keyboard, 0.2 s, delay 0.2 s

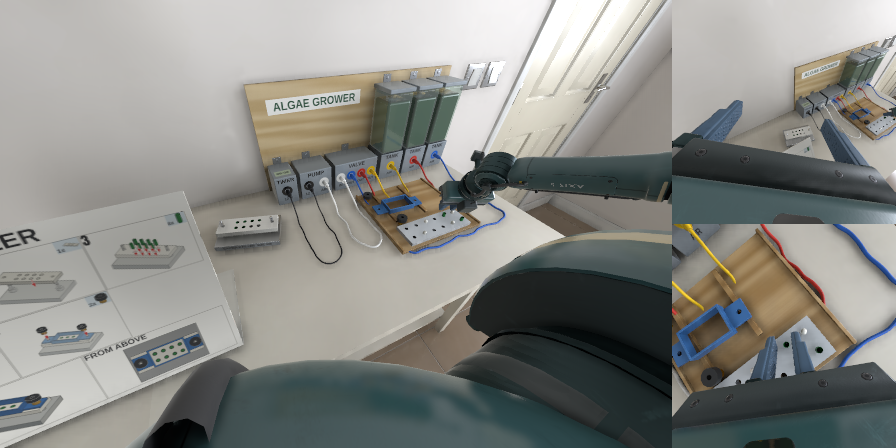R 325 410 508, 2 85 53, 100 0 -4, 21. L -325 -33 186, 5 35 94, 95 26 -15, 110. Base. Head -26 43. Camera 1327, 0 69 73, 100 0 0

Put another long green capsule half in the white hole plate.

R> f11 x3
